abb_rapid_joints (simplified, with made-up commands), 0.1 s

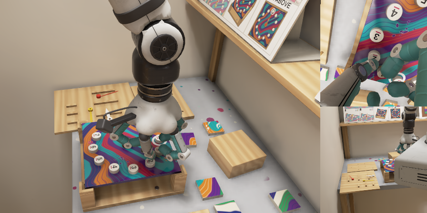R joints 55 31 120 0 29 -56, 318 -364 97, 0 0 -100, 100 2 0, 21, tips 0 0 147, 26 -8 109, 16 22 108, -16 22 108, -26 -9 109. Torso joints 787. Base. Camera -54 -497 510, 77 25 -59, 35 -94 5
MoveAbsJ [54.7,31.4,119.8,0.2,28.7,-56.2], v10, fine, tool0;
g_MoveTo 20.5;
Set_thumb [0.0,-0.4,146.7];
Set_index [25.9,-8.1,108.5];
Set_middle [16.0,22.1,108.3];
Set_ring [-16.1,21.9,108.3];
Set_little [-25.9,-8.5,108.5];
Set_torso [787.0];
Set_base [0.0,0.0,0.0];

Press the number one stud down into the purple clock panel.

MoveAbsJ [52.6,33.3,116.5,0.1,30.1,-54.1], v150, fine, tool0;
Set_thumb [0.0,-0.1,146.5];
Set_index [25.7,-7.9,108.6];
Set_middle [15.5,21.5,108.0];
Set_ring [-15.9,22.2,108.7];
Set_little [-26.0,-8.6,108.4];
Set_base [-0.1,0.0,0.0];
